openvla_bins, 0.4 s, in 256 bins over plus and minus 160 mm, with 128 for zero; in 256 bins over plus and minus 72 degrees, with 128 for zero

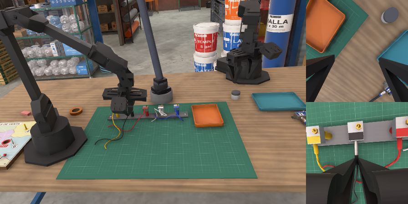R -94 43 859, 3 75 66, 100 4 -8, 4. L 318 -85 821, 5 87 49, 86 -29 43, 66. Camera 484, -9 -88 -47

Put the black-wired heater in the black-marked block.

127 127 130 128 127 128 0 128 128 128 128 128 128 255
